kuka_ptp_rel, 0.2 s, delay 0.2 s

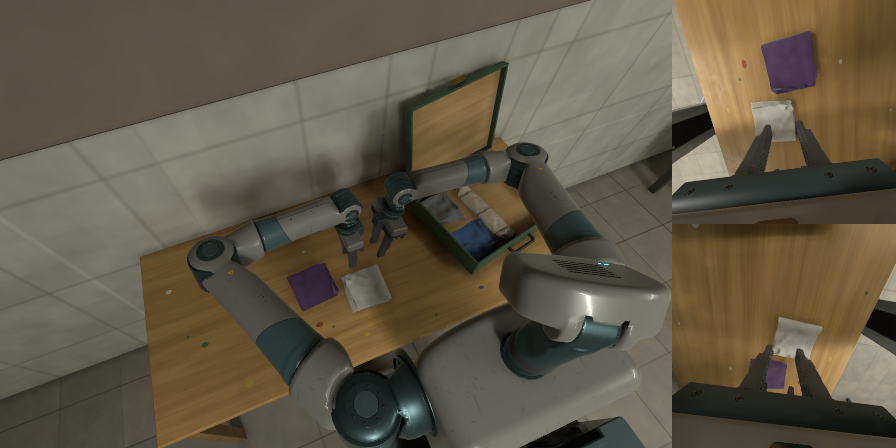R joints 78 24 -89 110 82 -78 -6, 513 1 176, -6 21 -98, -100 -2 5, 42. L joints 84 31 -96 113 85 -83 -6, 512 98 176, -6 -2 -100, 100 1 -6, 45. Torso joints 808. Base. Camera 34 281 1168, 52 -16 -84, -35 -94 -4

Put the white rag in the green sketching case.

R: PTP_REL {A1 -2.84, A2 -0.28, A3 -1.13, A4 -2.42, A5 -2.49, A6 2.23, A7 -1.31}
R: GRIP(42.3)
L: PTP_REL {A1 -2.63, A2 -0.97, A3 -1.38, A4 -2.92, A5 -2.28, A6 1.99, A7 -1.76}
